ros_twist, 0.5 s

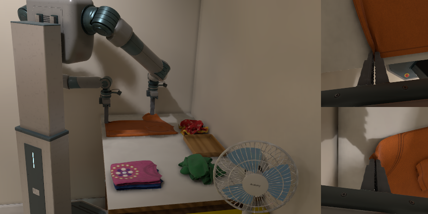R 671 -175 828, 1 0 -100, -76 -65 -1, 3. L 416 21 802, 1 0 -100, -76 -64 -1, 5. Base. Camera -1088 -1137 1539, 84 43 -32, 47 -88 5

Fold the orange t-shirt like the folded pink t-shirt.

right_twist: {linear: {x: -0.064, y: -0.052, z: 0.079}, angular: {x: 0.02, y: -0.03, z: 0.00}}
right_gripper: {position: 0.003}
left_twist: {linear: {x: -0.016, y: -0.015, z: 0.022}, angular: {x: 0.03, y: -0.02, z: 0.00}}
left_gripper: {position: 0.002}
cmd_vel: {linear: {x: 0.000, y: 0.000}, angular: {z: 0.000}}
